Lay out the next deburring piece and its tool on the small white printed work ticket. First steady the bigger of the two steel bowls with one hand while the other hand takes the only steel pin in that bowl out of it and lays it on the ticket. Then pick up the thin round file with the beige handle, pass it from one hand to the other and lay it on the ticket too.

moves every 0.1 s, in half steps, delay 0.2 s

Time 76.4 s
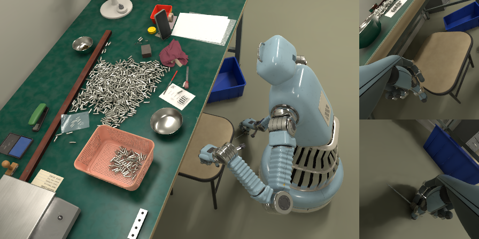C555 R570994567510599486440517578022t516570629i526608627m507608627r491563572l479560563e604873526 L505832425520595476561469427034t516436627i526385627m507386627r491437572l480439562e565817368

Rt500505498
Ri500495500m500495500
Rt500498501i500501500m500495500
Rt500507498i500499499m500498499r500500499l501500499
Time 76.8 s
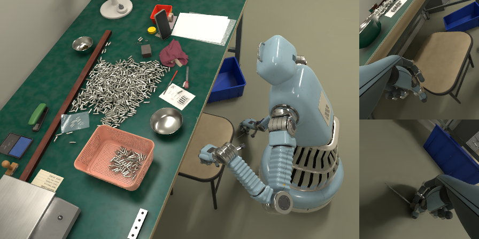C555 R570994567510598486440517578015t516573627i526605627m507604627r491563572l479560563e604873526 L505832425520595476561469427034t516436627i526385627m507386627r491437572l480439562e565817368

Rt501511497i499497499m500498499r500500497l501500497
Rt501514495i499495499m499497498r500500496l501500496
Rt501509497i499494499r500500496
Rm499495498r500500496l501500496
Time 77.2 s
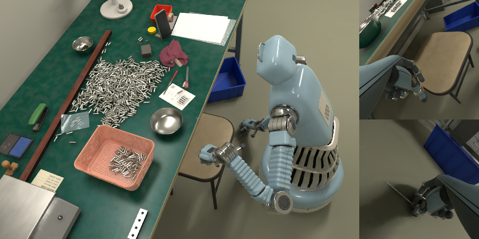C555 R570994566511598486440517578010t516578626i525605627m507604627r491562569l480561560e604873526 L505832425520595476561469427034t516436627i526385627m507386627r491437572l480439562e565817368

Rr499500496
Rm500495499r499500496l501500497
Rr499500496l500500497
Re510502502
